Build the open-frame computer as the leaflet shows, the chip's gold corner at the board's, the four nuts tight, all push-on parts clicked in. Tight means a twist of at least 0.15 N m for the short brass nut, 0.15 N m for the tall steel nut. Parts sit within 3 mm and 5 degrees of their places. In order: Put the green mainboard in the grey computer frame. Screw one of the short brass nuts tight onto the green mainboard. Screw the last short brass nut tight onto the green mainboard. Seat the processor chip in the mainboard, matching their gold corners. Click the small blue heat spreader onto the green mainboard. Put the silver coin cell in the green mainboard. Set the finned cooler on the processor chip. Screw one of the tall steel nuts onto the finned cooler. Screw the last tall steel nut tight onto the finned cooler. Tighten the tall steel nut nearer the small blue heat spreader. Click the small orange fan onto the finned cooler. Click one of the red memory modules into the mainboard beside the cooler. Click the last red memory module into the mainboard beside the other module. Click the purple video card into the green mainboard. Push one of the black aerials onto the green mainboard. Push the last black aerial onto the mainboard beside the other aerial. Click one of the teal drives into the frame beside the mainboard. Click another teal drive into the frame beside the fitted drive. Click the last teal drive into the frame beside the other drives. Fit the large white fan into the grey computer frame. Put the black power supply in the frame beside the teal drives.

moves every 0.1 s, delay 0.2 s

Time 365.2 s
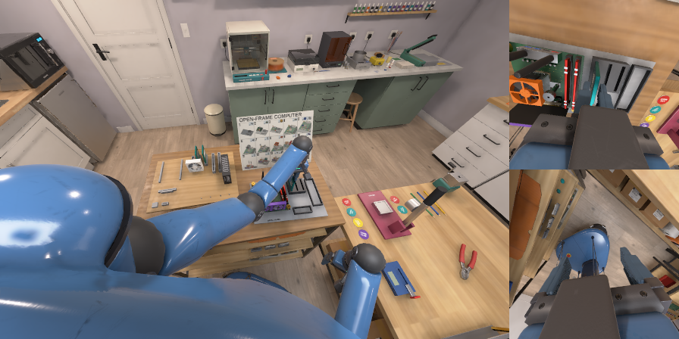C552 R580691273500600500582500442094e546654204 L547677370500600500599500512017e495629310 E520552

hold
hold
L500494500
L500486500
L498477500
L494470502501500499503
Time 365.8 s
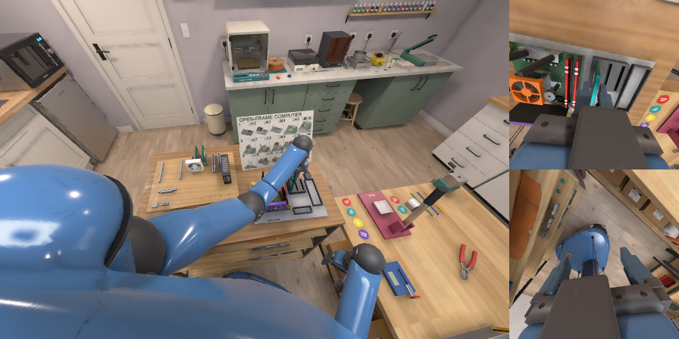C552 R579691273500600500582500442094e545654204 L547674370500600500599500512017e496629310 E520552

L482471508504500497500
L469477513507500495500
L459485517508500495500
L454490519506499497500
L452496519504499499500
